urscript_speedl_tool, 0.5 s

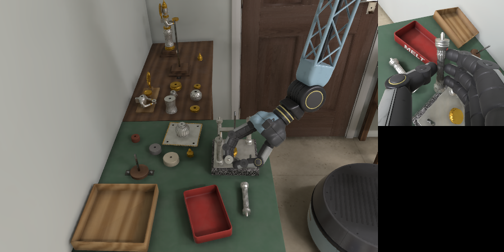R 82 674 674, -77 55 -32, -58 -40 71, 12, tips 0 -19 175, 30 16 178, 0 16 178, -30 16 178. Camera 808, -5 62 78, 100 8 0

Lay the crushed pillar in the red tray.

speedl(in_tool([0.055, -0.018, 0.092, 0.64, -0.45, -0.63]), a=5)
rq_move(255)
set_thumb([0.000, 0.000, 0.000])
set_index([0.000, 0.000, 0.000])
set_middle([0.000, 0.000, 0.000])
set_ring([0.000, 0.000, 0.000])
